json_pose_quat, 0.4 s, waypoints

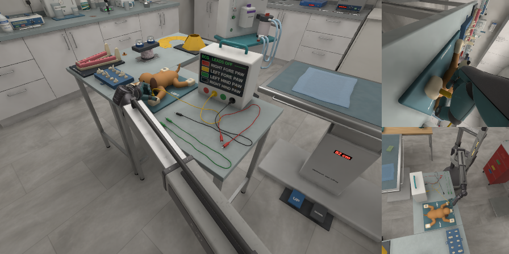R 861 333 907, 44 -77 -47, 84 53 -9, 7, tips 18 29 104, 18 67 105, 6 36 83, -8 31 76, -18 32 68. Base. Camera 38 170 1437, 74 -2 -67, -3 -100 0
{"arm": {"position": [0.861, 0.333, 0.907], "rotation": [0.432, 0.392, 0.761, -0.282], "gripper": 0.007, "thumb": [0.018, 0.029, 0.104], "index": [0.018, 0.067, 0.105], "middle": [0.006, 0.036, 0.083], "ring": [-0.008, 0.031, 0.076], "little": [-0.018, 0.032, 0.068]}, "base": [0.000, 0.000, 0.000]}

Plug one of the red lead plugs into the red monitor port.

{"arm": {"position": [0.847, 0.357, 0.909], "thumb": [0.018, 0.028, 0.104], "index": [0.017, 0.066, 0.105], "middle": [0.006, 0.036, 0.086], "ring": [-0.008, 0.031, 0.078], "little": [-0.018, 0.032, 0.071]}}
